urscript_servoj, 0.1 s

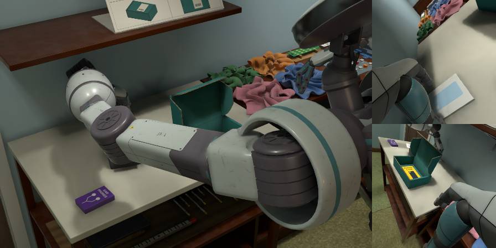R joints 32 57 23 122 86 -95 -10, 524 -433 981, -13 7 -99, 79 61 -6, 119, tips 21 -14 152, 30 125 155, 5 130 154. L joints 104 18 -65 37 97 -66 -74, 1002 126 840, 17 2 -99, -19 98 -1, 66, tips 21 1 154, 21 -117 155, 8 -54 92. Torso joints 401. Base. Camera -398 752 1732, 71 -48 -52, -57 -82 -2
servoj([0.5500, 0.9955, 0.4071, 2.1297, 1.5055, -1.6662, -0.1715]) # right
rq_move(0) # right
set_thumb([0.021, -0.014, 0.152]) # right
set_index([0.030, 0.125, 0.155]) # right
set_middle([0.005, 0.130, 0.154]) # right
servoj([1.8080, 0.3112, -1.1327, 0.6435, 1.6889, -1.1471, -1.2845]) # left
rq_move(113) # left
set_thumb([0.021, 0.001, 0.154]) # left
set_index([0.021, -0.117, 0.155]) # left
set_middle([0.008, -0.054, 0.092]) # left
set_torso([0.401])
set_base([0.000, 0.000, 0.0000])

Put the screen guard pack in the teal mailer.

servoj([0.5502, 0.9952, 0.4064, 2.1284, 1.5054, -1.6657, -0.1724]) # right
set_index([0.030, 0.130, 0.153]) # right
set_middle([0.005, 0.129, 0.154]) # right
servoj([1.8056, 0.2994, -1.1318, 0.6227, 1.6858, -1.1424, -1.2950]) # left
set_thumb([0.021, 0.000, 0.154]) # left
set_index([0.021, -0.116, 0.155]) # left
